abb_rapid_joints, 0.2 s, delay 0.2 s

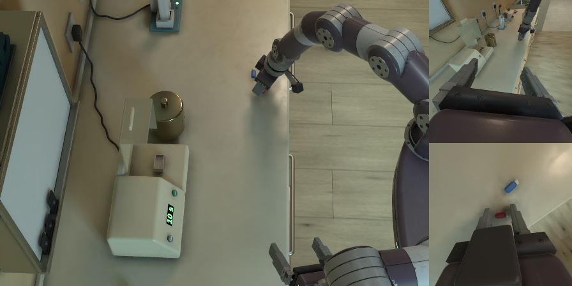R joints 46 73 22 57 24 11 -37, 443 -559 22, 26 -16 -95, -52 -85 0, 43. L joints 17 31 30 130 -78 -72 149, 364 63 296, 41 -85 -33, -90 -30 -32, 94. Torso joints 937. Camera 455 665 1721, 6 -51 -86, -100 -6 -3
T_ROB_R: MoveAbsJ [45.9,72.7,22.4,57.2,23.6,10.9,-37.0], vmax, fine, tool0;
T_ROB_R: g_MoveTo 42.5;
T_ROB_L: MoveAbsJ [17.2,31.1,29.8,129.8,-78.1,-72.4,149.1], vmax, fine, tool0;
T_ROB_L: g_MoveTo 94.0;
Set_torso [937.1];

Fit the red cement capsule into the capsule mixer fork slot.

T_ROB_R: MoveAbsJ [45.8,72.6,22.6,57.4,23.4,10.3,-36.8], vmax, fine, tool0;
T_ROB_R: g_MoveTo 24.5;
